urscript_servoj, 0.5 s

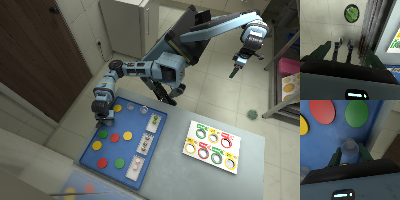R joints -48 15 93 101 81 -98 -8, -131 -656 42, -1 0 -100, -84 -55 0, 53. L joints 146 9 -84 92 114 -98 85, 431 -23 254, 0 0 -100, 0 -100 0, 110. Torso joints 337. Base. Camera 314 -857 1009, -26 43 -86, 86 51 0
servoj([-0.8400, 0.2645, 1.6218, 1.7611, 1.4174, -1.7020, -0.1396]) # right
rq_move(133) # right
servoj([2.5440, 0.1620, -1.4737, 1.6005, 1.9915, -1.7129, 1.4897]) # left
rq_move(0) # left
set_torso([0.337])
set_base([0.000, 0.000, 0.0000])

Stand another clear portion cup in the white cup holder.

servoj([-0.8747, 0.2794, 1.6724, 1.7962, 1.4644, -1.7422, -0.0914]) # right
rq_move(140) # right
